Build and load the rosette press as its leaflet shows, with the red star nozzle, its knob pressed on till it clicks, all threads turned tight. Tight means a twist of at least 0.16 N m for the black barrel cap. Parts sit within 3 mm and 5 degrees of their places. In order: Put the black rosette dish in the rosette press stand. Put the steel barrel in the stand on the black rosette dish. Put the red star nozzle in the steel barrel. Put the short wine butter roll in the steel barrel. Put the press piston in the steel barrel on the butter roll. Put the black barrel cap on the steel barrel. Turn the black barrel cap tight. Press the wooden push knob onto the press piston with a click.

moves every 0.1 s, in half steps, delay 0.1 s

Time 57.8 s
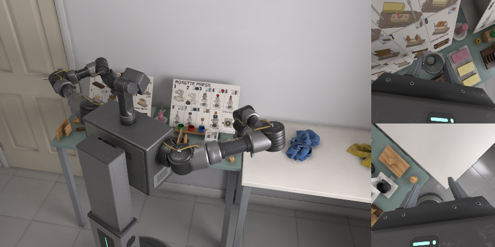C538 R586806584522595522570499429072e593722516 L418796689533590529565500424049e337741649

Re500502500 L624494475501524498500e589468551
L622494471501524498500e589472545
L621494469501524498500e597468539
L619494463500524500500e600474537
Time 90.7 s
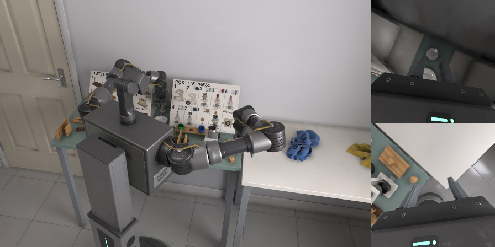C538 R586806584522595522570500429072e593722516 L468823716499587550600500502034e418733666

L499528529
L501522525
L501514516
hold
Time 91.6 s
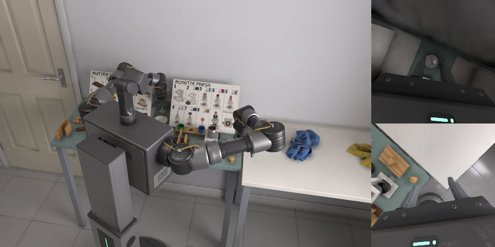C538 R586806584522595522570500429072e593722516 L468828720499587550600500502034e421737665

L500500500
hold
hold
hold
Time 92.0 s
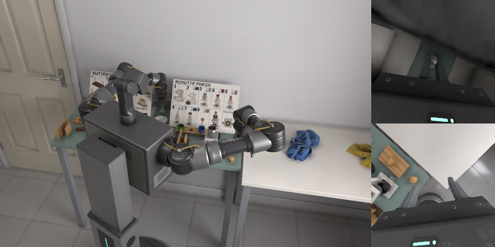C538 R586806584522595522570500429072e593722516 L468828720498587550600500503013e421737665

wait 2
L498492490
L500480478
L502462461
L500450446
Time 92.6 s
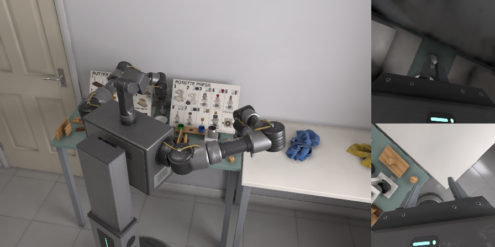C538 R587806584522595521570499429072e593722516 L468825717499587550600500503013e419734665

L499444439
L499442439
L500442442
L499438444
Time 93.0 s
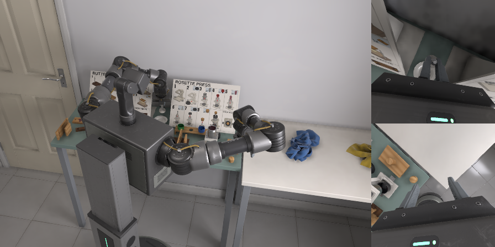C538 R586806583522595522570500429072e593722516 L469815707499586550600500503013e417728666

L498422445e494438490
L494406450e496410480
L492398458e498396472
L492402462e496400469
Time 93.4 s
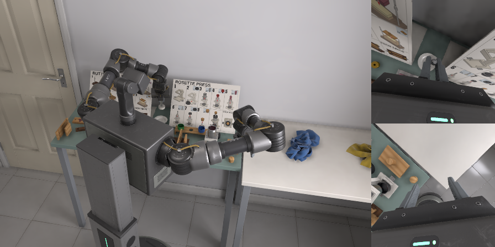C538 R587806584522595521570499429072e593722516 L468800697499586550600500502013e415716664

L493424474e495428475
L495450484
L496476494
hold
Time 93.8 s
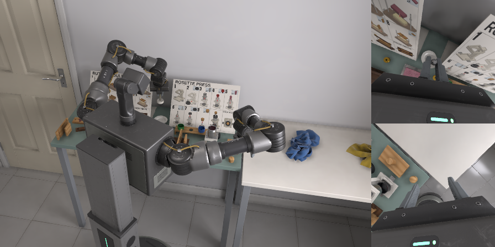C538 R587806583522595522570500429072e593722516 L467787692499587550600500503013e414701659

hold
L500498500
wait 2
B500500499
B500500492
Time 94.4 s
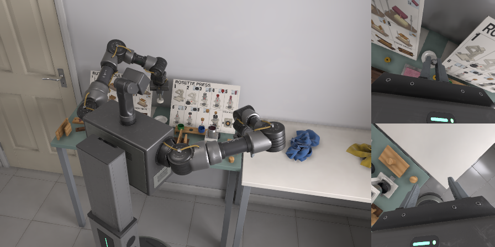C538 R587806583522595522570500429072e593722516 L467786692498587550600500503013e414700659

B500500479
R502500496 L504498497 B500500464
B500500450
L507498495 B500500440
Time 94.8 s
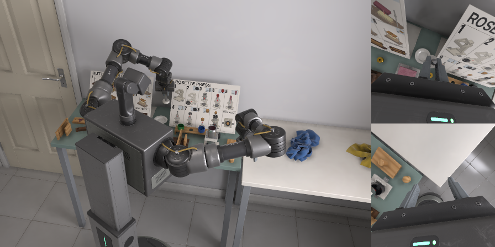C538 R592806569524595519563499423072e592722501 L483786689503587550600500493013e427700660

R503500495 B500500431
L501500498500502500500 B500500427
B500500424
B500500427
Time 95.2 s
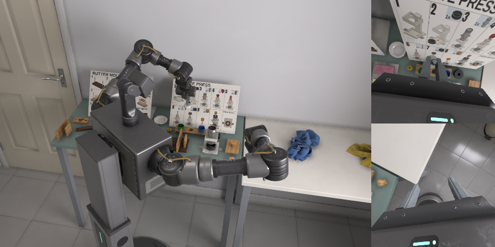C538 R598806536528595514546500411072e584722469 L517786675514587548596500472013e456700660

B500500431
B500500440
B500500451
B500500464
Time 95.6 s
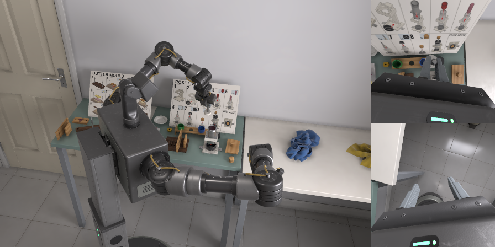C538 R598806506530595509529500404072e572722443 L544786658522587545589500455013e481700654

R497498505 L496500504 B500500479
hold
R499500506 L496500504
L498500504
